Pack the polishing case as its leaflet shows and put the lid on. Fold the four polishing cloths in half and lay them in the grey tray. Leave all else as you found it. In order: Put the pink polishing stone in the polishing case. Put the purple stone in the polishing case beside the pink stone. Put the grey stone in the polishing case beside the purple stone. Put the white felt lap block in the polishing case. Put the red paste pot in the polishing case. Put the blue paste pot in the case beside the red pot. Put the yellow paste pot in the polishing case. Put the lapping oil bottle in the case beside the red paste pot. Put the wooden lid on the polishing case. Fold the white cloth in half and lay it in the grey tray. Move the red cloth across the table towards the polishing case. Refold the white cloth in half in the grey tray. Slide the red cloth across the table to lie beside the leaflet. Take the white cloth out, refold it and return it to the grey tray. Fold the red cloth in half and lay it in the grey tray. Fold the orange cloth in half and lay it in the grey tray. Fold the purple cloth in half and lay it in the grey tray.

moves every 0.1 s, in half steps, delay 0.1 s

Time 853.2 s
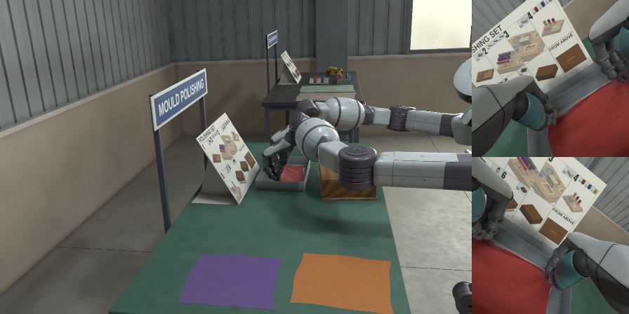C518 R540672746499600500402499522000t522551652i529568654m506566653e678636762 L530673701499600500598501478000t520449654i532442654m506440654e584625582

R496504502
hold
hold
hold
hold
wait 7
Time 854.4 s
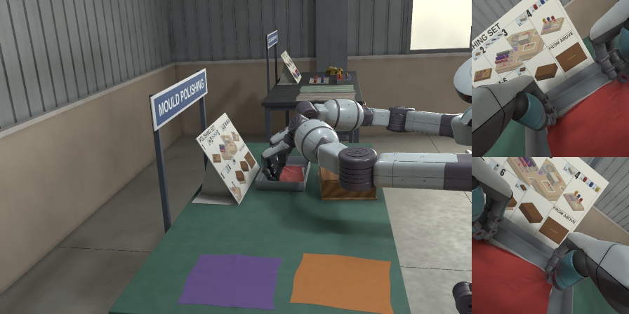C518 R539673747499600500402499522000t522551652i529568654m506566653e677636761 L528674701499600500598501478000t520449654i532442654m506440654e585626583

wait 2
R503496500 L503496500
R507492497 L506492499
R510486497 L510486497
R514482498 L515482496
R519478497 L518478495
R523474494 L522474496e498482489
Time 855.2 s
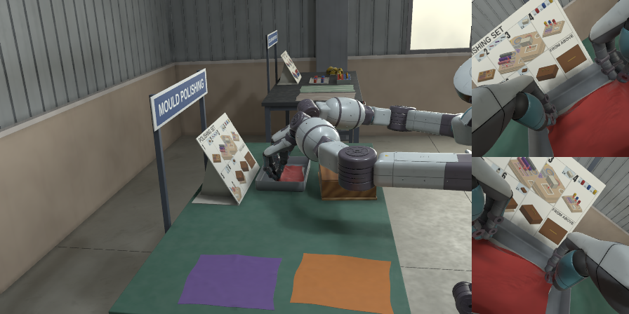C518 R541671746499600501402499522000t522551652i529568654m506566653e679636762 L531671700499600500598501478000t520449654i532442654m506440654e584625581

R525470496 L525470496e497478493
R526466494 L528466495
R526466494 L526466494
R526466494e517482507 L525464493
R523464494e517480507 L523464494
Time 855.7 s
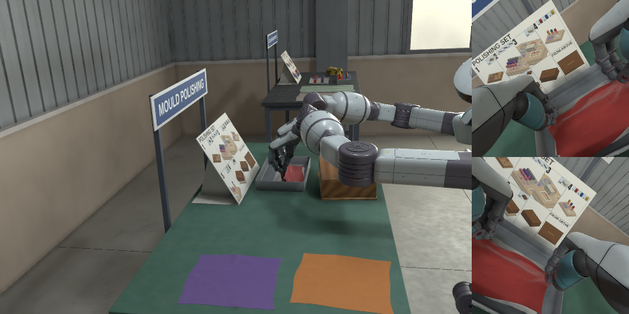C518 R547663745499600501402498522000t522551652i529568654m506566653e684633764 L537663699499600501598501478000t520449654i532442654m506440654e584621579

R521462495 L522462496
R518460495 L519462497
R514458498 L515458496
R511456498 L510458497
R506458499 L506456499e503470500
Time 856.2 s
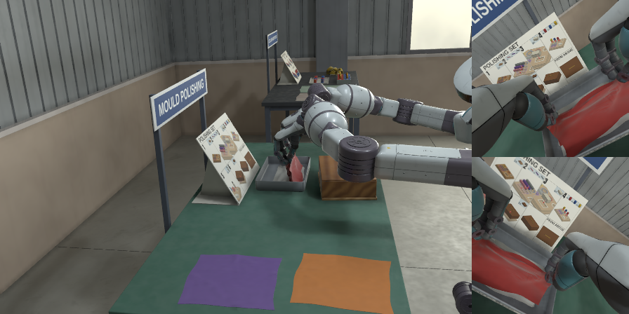C518 R552653744499600500402498522000t522551652i529568654m506566653e687629765 L542653698499600501598501478000t520449654i532442654m506440654e583616578

R497458500 L497458500
R489458502 L490458503
R479462505 L479464505
R474468506 L473468508
R468472507 L467470506
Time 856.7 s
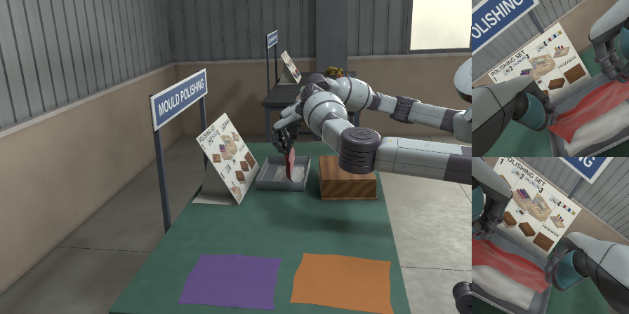C518 R550643744499600500402499522000t522551652i529568654m506566653e683626764 L540643698499600500598501478000t520449654i532442654m506440654e584610579

R465472508 L467472509
R465474508e468484487 L465474508
R465474508 L465476508e508480520
R464478509 L464478506e509468519
R461482507 L463482508e511462520
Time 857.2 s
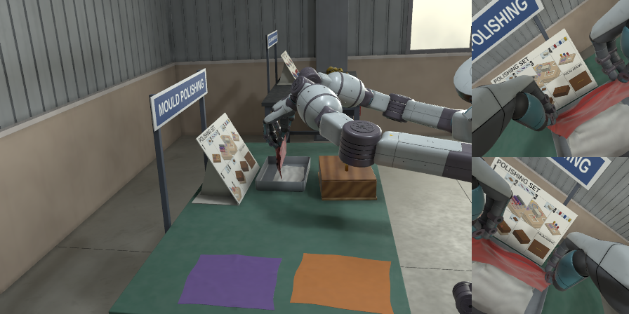C518 R542636746499600500402499522000t522551652i529568654m506566653e674623761 L531637700500600500598500478000t520449654i532442654m506440654e586606584

R460486509 L459486510e513458519
R457492509 L457492509
R457496509 L457494509
R457500509 L459502510
R456498511 L456500511
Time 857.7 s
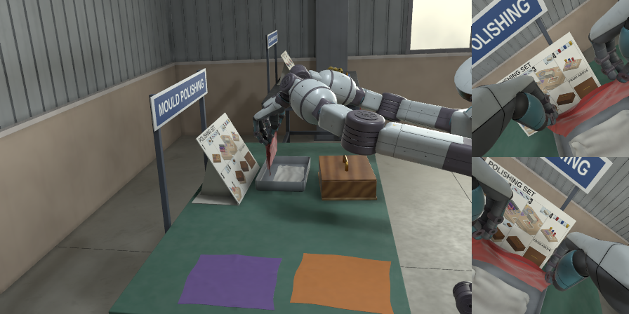C518 R531634748499600500402499522000t522551652i529568654m506566653e664621756 L521634702500600500598500478000t520449654i532442654m506440654e589600590

R456498511 L456500511
R457498509 L457498509
R457498509 L459500510
R459504510 L460506509
R460512509 L461512510
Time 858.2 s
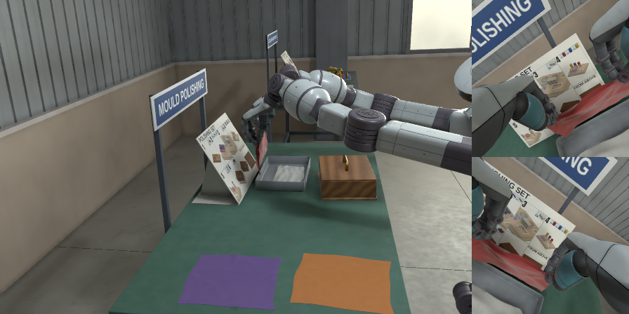C518 R520633751499600500402499522000t522551652i529568654m506566653e654620750 L510634705500600500598500478000t520449654i532442654m506440654e593601600

R468524507 L467522509e518504537
R477532506e489508492 L475532507e513508524
R489538502 L488536504
R497534500 L497536500
R503534500 L503532500
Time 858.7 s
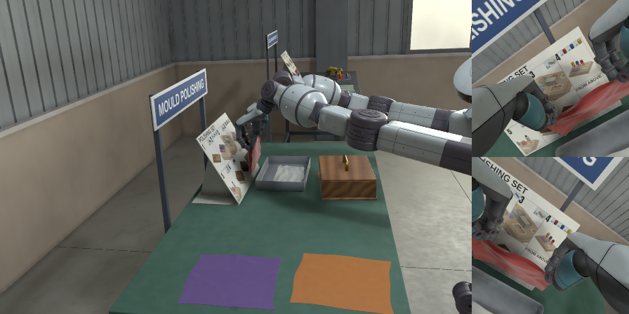C518 R514640752499600500402499522000t522551652i529568654m506566653e649621746 L504640706500600500598501478000t520449654i532442654m506440654e597603608

R503526500 L501526498
R501518498 L500518500
R502514501 L500516500
R500508500
hold
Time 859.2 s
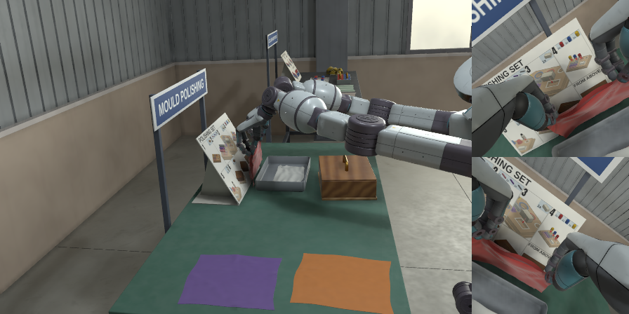C518 R515645752499600501402499522000t522551652i529568654m506566653e651624748 L504646706499600500598501478000t520449654i532442654m506440654e595606605

hold
hold
hold
hold
hold
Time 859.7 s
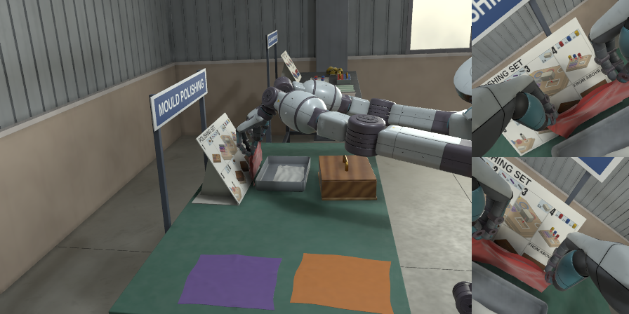C518 R515646752499600501402499522000t522551652i529568654m506566653e651624748 L504646706499600500598501478000t520449654i532442654m506440654e595606605

hold
hold
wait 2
R506502499 L506502499
R510504497 L511504498
R517506497 L515504496
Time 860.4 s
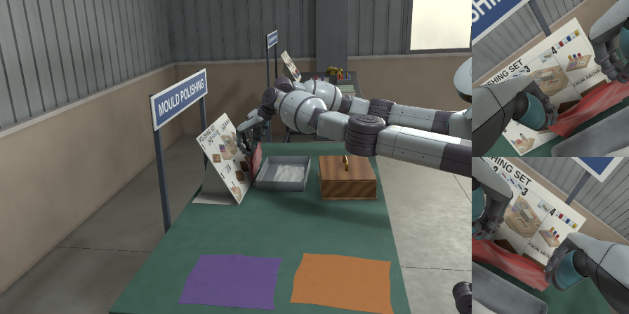C518 R515646752499600501402499522000t522551652i529568654m506566653e651624748 L505646706499600500598501478000t520449654i532442654m506440654e595606605

R519506497 L519504494
R525508496 L523508492
R529510493 L529510493
R531512495498500499500 L530512492e485496470
R529512493 L531510495
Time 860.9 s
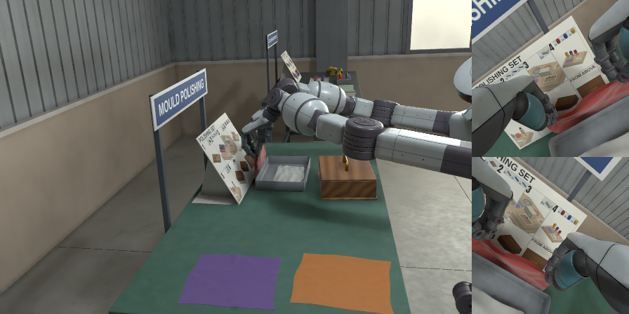C518 R520647751499600501402498522000t522551652i529568654m506566653e656626751 L510648705499600500598501478000t520449654i532442654m506440654e591607597

R529510493 L529512493
R529514493 L529514493
R529516493e527502517 L527516492
R528516495 L527514492
R527514492 L528516495
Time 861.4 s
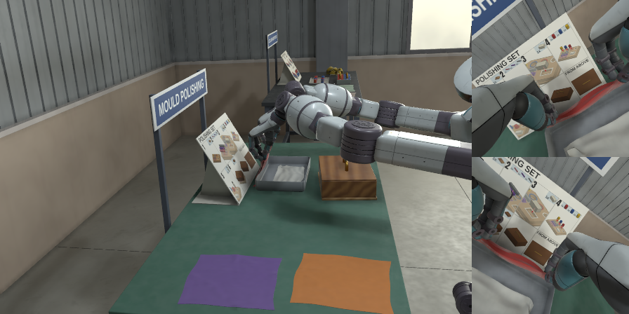C518 R527651749499600500402499522000t522551652i529568654m506566653e664628756 L517651703499600501598501478000t520449654i532442654m506440654e588607590

R528516495 L526516494
R526516494 L528518495
R528518495 L527518492
R527520492 L527518492e493502485
R528518495 L526518494e495500487
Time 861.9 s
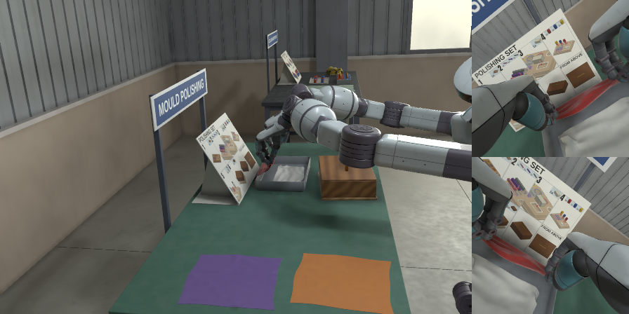C518 R534655748499600500402499522000t522551652i529568654m506566653e671630759 L524655702499600500598501478000t520449654i532442654m506440654e586609585

R526518494 L527518497
R526520494 L526518494
R526522494 L526520494
R523520494 L525520493
R523520494 L525522496
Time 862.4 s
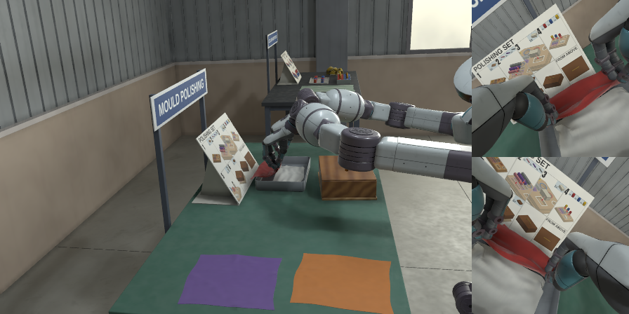C518 R541660746499600500402499522000t522551652i529568654m506566653e678632762 L531660700499600501598501478000t520449654i532442654m506440654e585610581

R525522496 L523522494
R525522496 L523522494
R523522494 L521522495
R522522496 L522522496e497504493
R521524495e524498507 L522524496e497504493
